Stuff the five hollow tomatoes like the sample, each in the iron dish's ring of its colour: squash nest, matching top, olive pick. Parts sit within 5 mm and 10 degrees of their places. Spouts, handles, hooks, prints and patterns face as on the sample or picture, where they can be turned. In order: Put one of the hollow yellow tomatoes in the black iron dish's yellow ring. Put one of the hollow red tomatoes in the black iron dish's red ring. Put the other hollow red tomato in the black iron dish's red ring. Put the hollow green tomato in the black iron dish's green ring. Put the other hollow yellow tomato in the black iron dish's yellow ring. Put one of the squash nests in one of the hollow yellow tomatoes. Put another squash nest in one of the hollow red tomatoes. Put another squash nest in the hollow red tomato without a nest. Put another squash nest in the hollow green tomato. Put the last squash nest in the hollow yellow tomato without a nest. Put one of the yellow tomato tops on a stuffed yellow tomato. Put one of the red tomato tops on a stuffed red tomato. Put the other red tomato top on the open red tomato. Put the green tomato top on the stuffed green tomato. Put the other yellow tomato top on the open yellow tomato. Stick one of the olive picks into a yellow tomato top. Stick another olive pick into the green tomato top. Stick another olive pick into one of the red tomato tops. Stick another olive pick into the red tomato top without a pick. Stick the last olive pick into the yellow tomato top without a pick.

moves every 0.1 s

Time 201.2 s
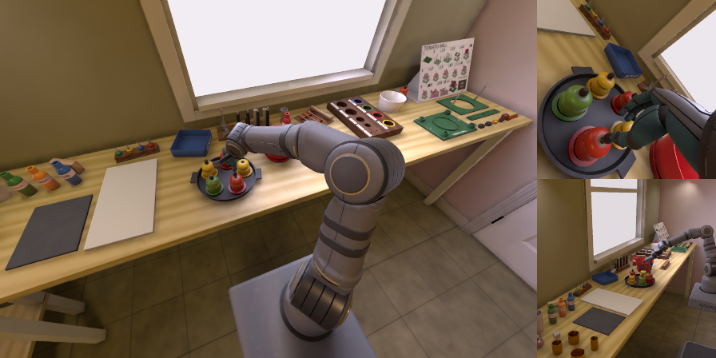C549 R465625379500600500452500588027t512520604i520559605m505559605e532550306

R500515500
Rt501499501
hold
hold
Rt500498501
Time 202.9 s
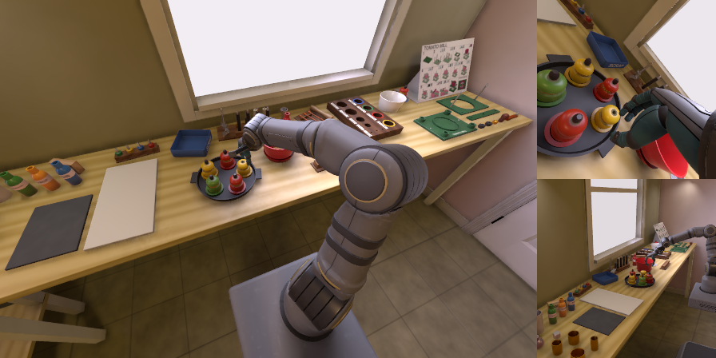C549 R481619384500600500462500592027t513519604i520559605m505559605e537549300

R574498524500515500500
R575499525500515500500
R576500525500515500500
R576500525500516500500
R576500525500516499500
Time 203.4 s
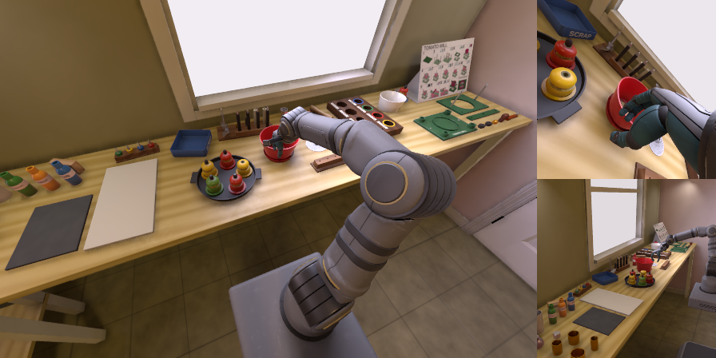C549 R509618394499600500481500598027t513519604i520559605m505559605e545551298

R576500525500516499500
R575500525500516499500
R575500524500516500500
R575501524500516500500
R575501524500515500500
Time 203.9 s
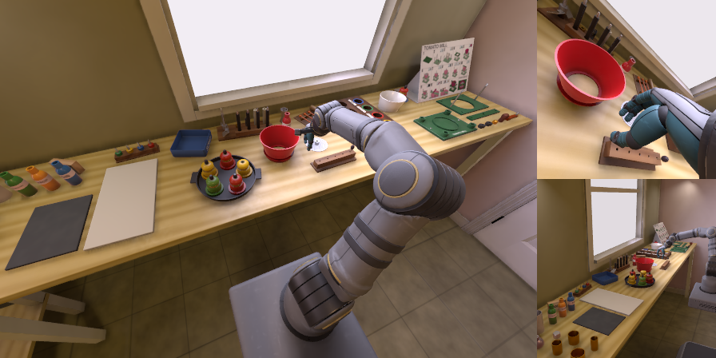C549 R538618403499600500502500600027t513519604i520559605m505559605e552555301

R576501525500515499500
R576502525500515499500
R575504525500516499500
R574506524500516500500
R570509523500515500500
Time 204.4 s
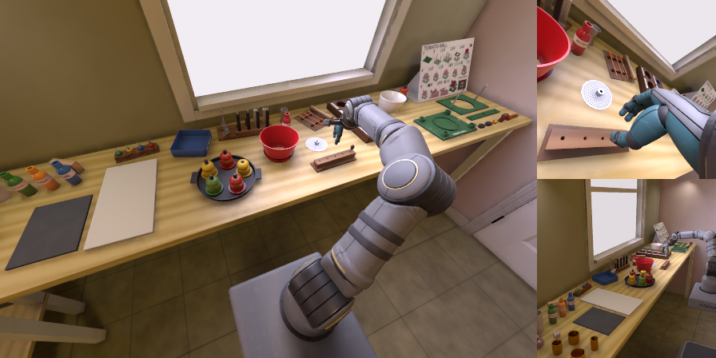C549 R567619413499600500522500597027t513519604i520559605m505559605e560564309

R564513521500514499500
R550517516500510499500
R535518512500507499500
R520514507501504499500
hold
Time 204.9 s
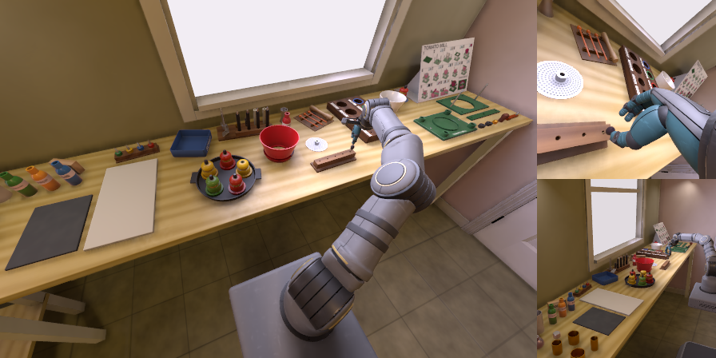C549 R585624419499600500535501594027t513519604i520559605m505559605e563575317

hold
hold
hold
hold
R499506499
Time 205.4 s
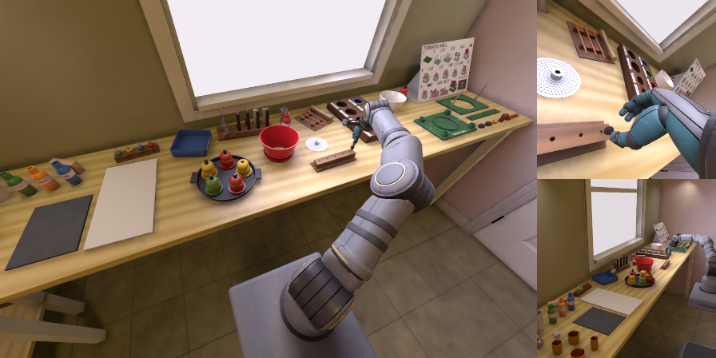C549 R586626420500600501536499593027t513519604i520559605m505559605e563575317

R499513498
R500519498
R500520498
R500517499
R500513500t500502500i500498500m500498500
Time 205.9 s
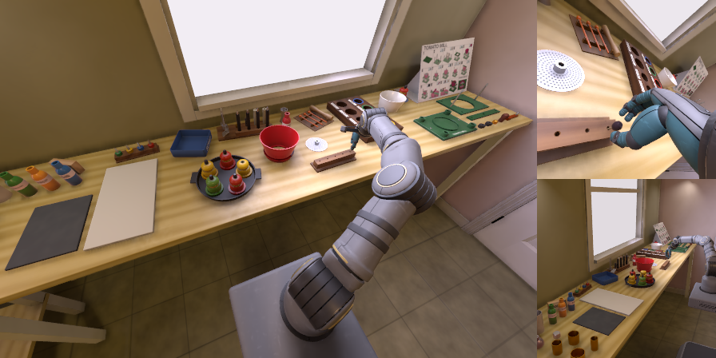C549 R586632419500600501536499593027t513519604i520559605m505559605e564576317

R500509500t500508500i500492500m500492500
Rt500511500i500489500m500489500
Rt500503500i500499500m500499500
Rt500507498i499497499m500497499
Rt499503500i500496500m500496500
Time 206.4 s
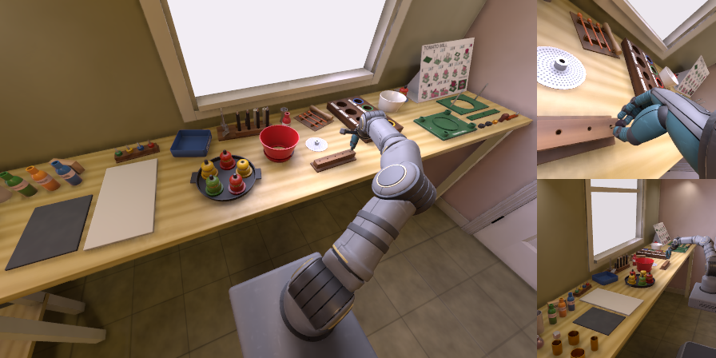C549 R586634419500600501536499593010t513528604i520552605m506552605e565576317

Rm500496500
R499496500t500499500i500501500m500501500
R499492500t501505498i499500499m500500499
R499487500t501509496i499498498m500497498
R500483500
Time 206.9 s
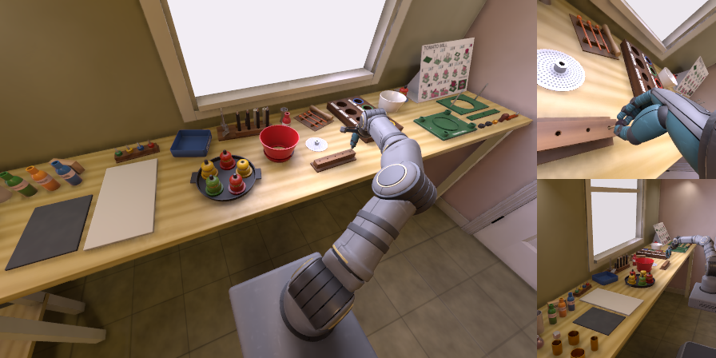C549 R586631419500600501536499593008t513530603i520551605m506551605e564576317

R500480500t501508498i499495499m499495498
R499478500
R492471499500499500500
R483464497500497500500m500495498
R468461493500494500500t500507498m500496499
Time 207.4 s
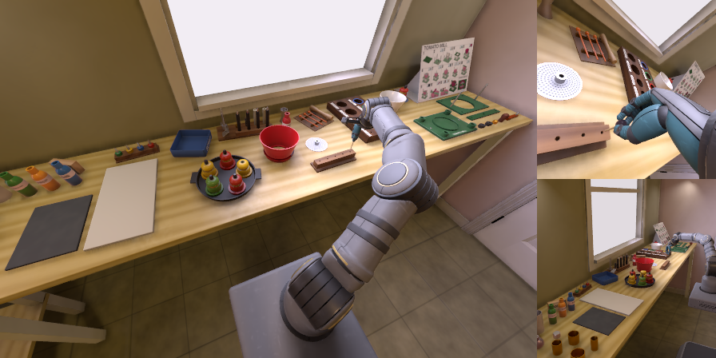C549 R584621418500600501534499594007t514530604i520550605m505550605e563573316

R452465489499490500500t500505499i500497499
R440472487499488500500m500497499
R432479485499487500500
R429485485500486500500
R427490484500486501500t500507498m500496499
